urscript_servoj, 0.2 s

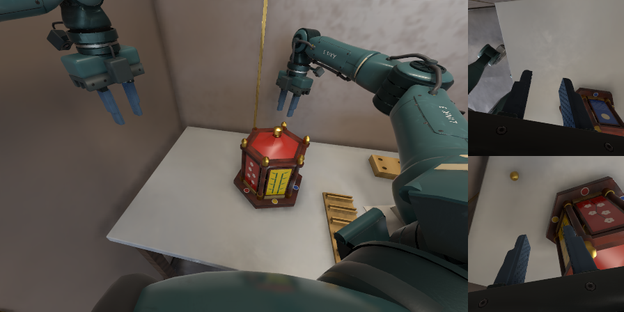R joints 97 55 -93 54 -81 97 -92, 535 -471 215, -2 14 -99, -100 -3 2, 42. L joints 116 4 -101 60 116 -96 86, 521 4 331, 0 1 -100, 53 -85 -1, 34. Torso joints 374. Base. Head -28 43. Camera 103 -39 528, 65 -34 -68, -46 -89 0
servoj([1.7009, 0.9656, -1.6172, 0.9430, -1.4080, 1.6858, -1.6128]) # right
rq_move(158) # right
servoj([2.0221, 0.0731, -1.7650, 1.0385, 2.0283, -1.6783, 1.5038]) # left
rq_move(175) # left
set_torso([0.374])
set_base([0.000, 0.000, 0.0000])
set_head([-0.4820, 0.7420])

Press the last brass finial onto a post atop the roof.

servoj([1.6622, 0.9504, -1.5976, 0.8552, -1.3799, 1.6237, -1.4274]) # right
set_base([0.000, 0.000, -0.0001])
set_head([-0.4808, 0.7420])
